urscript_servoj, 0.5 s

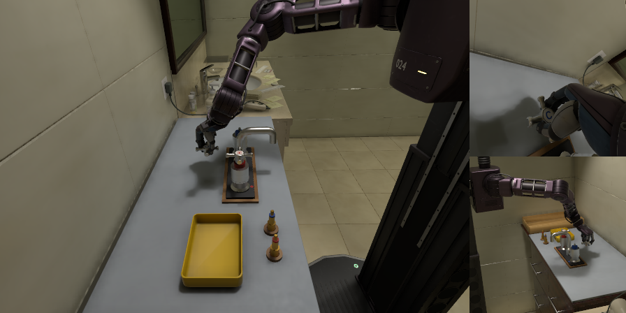R joints 88 30 -130 86 -127 66 -52, 548 -214 908, -2 1 -100, 63 -77 -2, 17, tips 12 23 104, 20 53 105, 5 53 105, -8 36 47, -18 35 42. Torso joints 779. Base. Camera 503 477 1321, -5 -84 -54, -100 8 -3
servoj([1.5338, 0.5199, -2.2762, 1.5054, -2.2092, 1.1584, -0.9006])
rq_move(201)
set_thumb([0.012, 0.023, 0.104])
set_index([0.020, 0.053, 0.105])
set_middle([0.005, 0.053, 0.105])
set_ring([-0.008, 0.036, 0.047])
set_little([-0.018, 0.035, 0.042])
set_torso([0.779])
set_base([0.000, 0.000, 0.0000])

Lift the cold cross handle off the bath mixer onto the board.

servoj([1.3182, 0.3968, -2.1903, 1.1775, -2.2561, 1.0652, -0.9734])
rq_move(246)
set_thumb([0.013, 0.038, 0.100])
set_index([0.019, 0.045, 0.103])
set_middle([0.005, 0.047, 0.103])
set_little([-0.018, 0.035, 0.043])
set_torso([0.784])
set_base([0.000, 0.000, 0.0002])
